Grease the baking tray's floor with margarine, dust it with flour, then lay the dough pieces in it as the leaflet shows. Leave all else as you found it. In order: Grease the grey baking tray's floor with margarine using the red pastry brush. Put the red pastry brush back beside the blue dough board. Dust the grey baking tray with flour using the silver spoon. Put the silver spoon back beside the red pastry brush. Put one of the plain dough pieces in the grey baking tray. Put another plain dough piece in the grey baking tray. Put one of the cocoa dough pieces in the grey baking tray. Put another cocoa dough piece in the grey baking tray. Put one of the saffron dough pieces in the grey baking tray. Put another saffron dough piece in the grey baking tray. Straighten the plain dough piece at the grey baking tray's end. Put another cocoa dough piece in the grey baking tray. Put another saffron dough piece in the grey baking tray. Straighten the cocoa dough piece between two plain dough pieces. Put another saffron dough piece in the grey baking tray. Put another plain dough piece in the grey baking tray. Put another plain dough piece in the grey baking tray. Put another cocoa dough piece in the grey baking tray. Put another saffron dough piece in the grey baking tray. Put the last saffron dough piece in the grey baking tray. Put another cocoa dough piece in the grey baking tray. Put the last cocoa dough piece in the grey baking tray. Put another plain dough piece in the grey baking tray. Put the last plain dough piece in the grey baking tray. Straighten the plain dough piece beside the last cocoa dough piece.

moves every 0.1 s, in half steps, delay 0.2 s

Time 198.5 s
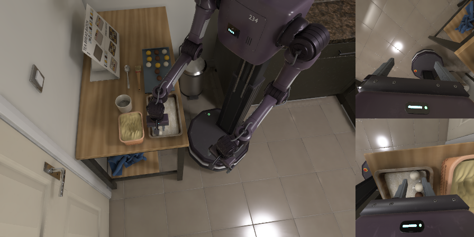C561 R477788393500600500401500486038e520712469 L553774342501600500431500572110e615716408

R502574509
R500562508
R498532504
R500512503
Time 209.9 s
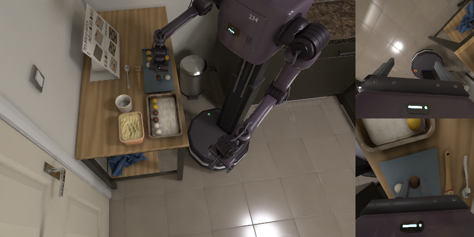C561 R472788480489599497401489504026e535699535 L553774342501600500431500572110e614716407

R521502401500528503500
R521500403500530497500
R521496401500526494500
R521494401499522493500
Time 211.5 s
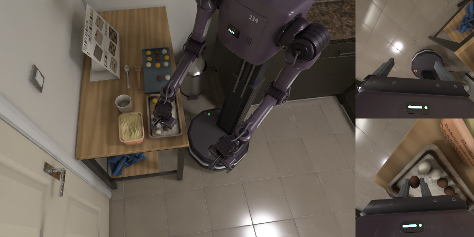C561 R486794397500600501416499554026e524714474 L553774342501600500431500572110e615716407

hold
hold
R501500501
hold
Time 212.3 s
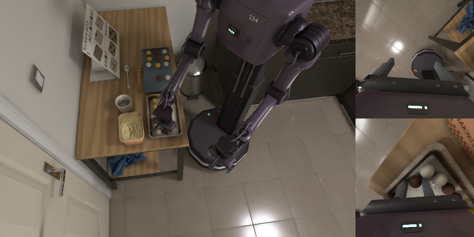C561 R486801397500600500416500554036e523714473 L553774342501600500431500572110e615716408

R501498504
R500498506
hold
hold
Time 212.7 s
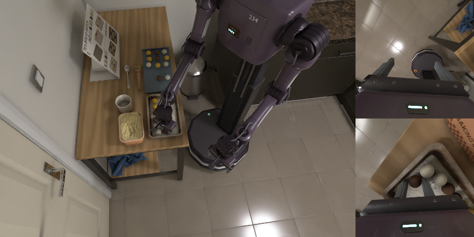C561 R486801397500600500416500554036e523714473 L553774342501600500431500572110e615716408

hold
hold
R501462501
R501428507500498500500
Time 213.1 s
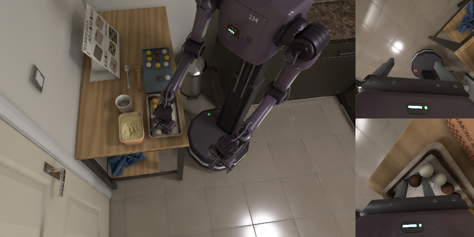C561 R486801397500600500416500554036e523714474 L553774342501600500431500572110e615716408

R498432540501490501500
R497452578500482503508
R496474600500474503500
R494492607503472503500
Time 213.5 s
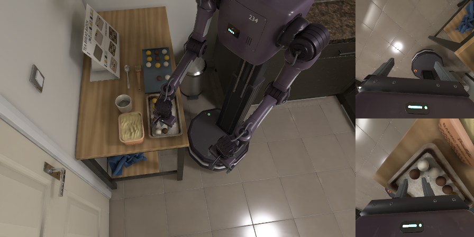C561 R485790401499600500414499551036e526715479 L553774342501600500431500572110e615716408

R493500609503470503500
R494500607501470504500
R495500609501468504500
R497498607501468501500
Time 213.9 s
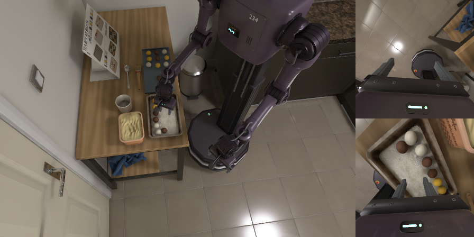C561 R484786423497600500405497532044e534716496 L553774342501600500431500572110e615716408

R497498607501468501500
R497498607501466501500
R497496607501466501500
R498494606500466500500
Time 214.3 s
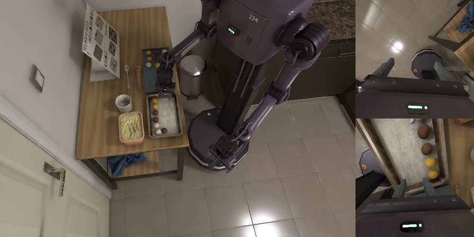C561 R483786447495600500400495508044e542712511 L553774342501600500431500572110e615716407

R497494607500464500500
R497494607501464501500
R498494606501466501500
R501494606501468499500
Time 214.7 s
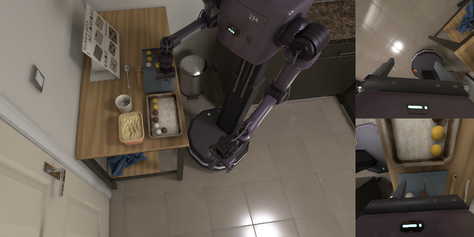C561 R482785471494600498402494480044e547706525 L553774342501600500431500572110e615716407

R501494606501468499500
R501492606501468499500
R503490608501468499500
R503490608503470497500
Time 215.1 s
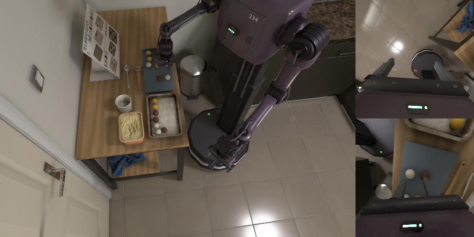C561 R482784495495600498411494456044e546694540 L553774342501600500431500572110e614716407

R501490606503472497500e500454533
R503494605503472497500e511476515
R505514598504474496500e505488506
R505532584504478496500e490492507
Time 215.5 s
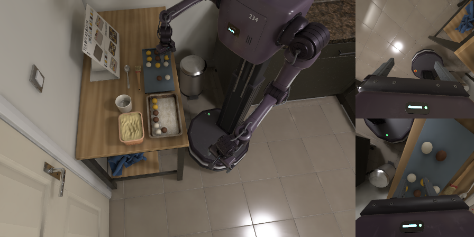C561 R482782519497600498423497436044e546682550 L553774342501600500431500572110e614716407

R502522550501488499500
R502506514500496500500
R503498500
hold
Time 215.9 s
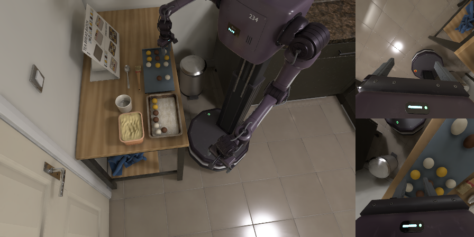C561 R482786536500600500435500424044e546680551 L553774343501600500431500572110e614716407

hold
hold
R501500499
R503500497
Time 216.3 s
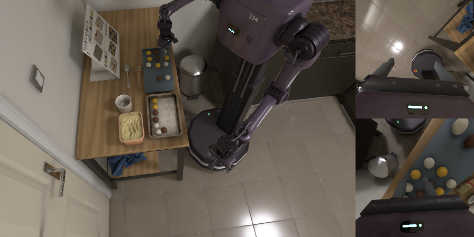C561 R482786536500600500435500424044e546680551 L553774342501600500431500572110e614716407

hold
hold
hold
R501538499
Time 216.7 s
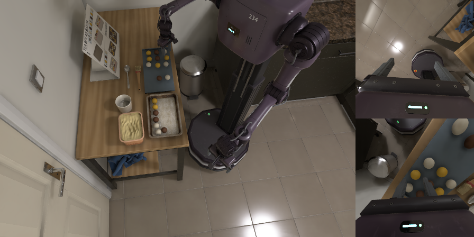C561 R482787536500600500435500424044e546680551 L553774342501600500431500572110e614716407

R501572499
R501562499
R503532500
R504512499
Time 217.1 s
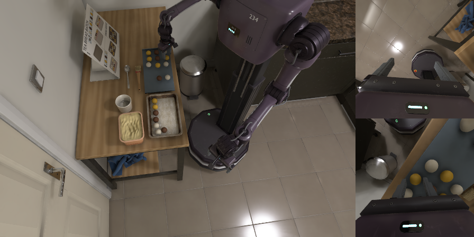C561 R482797536500600500435500424044e544683549 L553774342501600500431500572110e614716407

hold
hold
R503498500500500500481
hold
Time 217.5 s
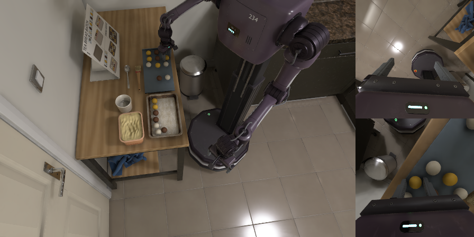C561 R482799535500600500435500424044e542685548 L553774342501600500431500572110e614716407

hold
hold
R503498500
hold
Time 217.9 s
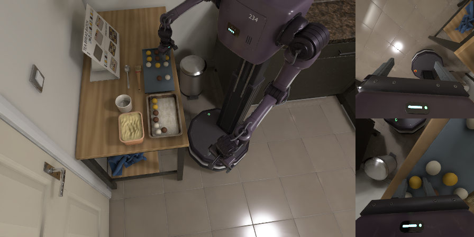C561 R482800536500600500435500424034e542685548 L553774342501600500431500572110e614716407

hold
hold
R503498500500500500496
hold
hold
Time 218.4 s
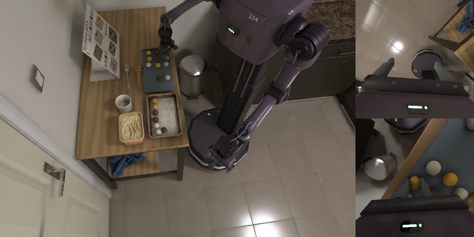C561 R482799536500600500435500424027e542685548 L553774342501600500431500572110e614716407

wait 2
R501498501501500501496
R501498501501500501509
R503500500500500500500
R503500500500500500490
R501480499
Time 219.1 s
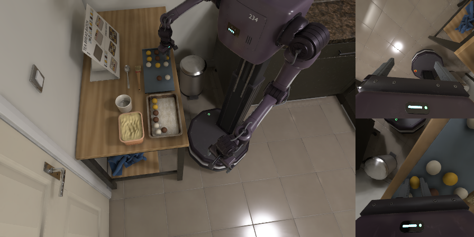C561 R482799536500600500435500424025e543685548 L553774342501600500431500572110e614716407

R501446499
R504434478498500504509e526478511
R505446439497500508500e537492499
R505468410496500514490
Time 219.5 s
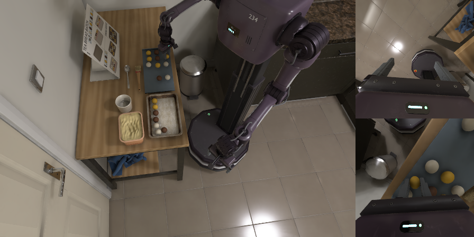C561 R482794536500600500435500424026e544683550 L553774342501600500431500572110e614716407

R504490402496500514500
R503500438498500510500
R502500482498500504507
hold
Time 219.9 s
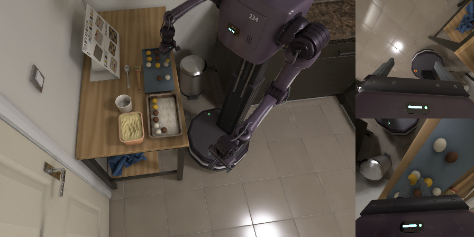C561 R483787519491600498435493424018e551683548 L553774342501600500431500572110e614716407

hold
hold
hold
hold
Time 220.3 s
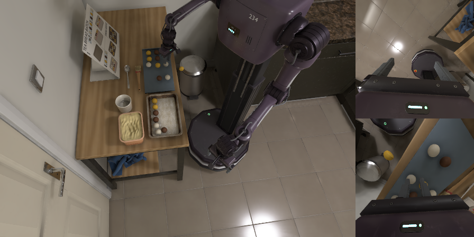C561 R483787516489599497435491424025e552683548 L553774342501600500431500572110e614716407

hold
hold
hold
hold
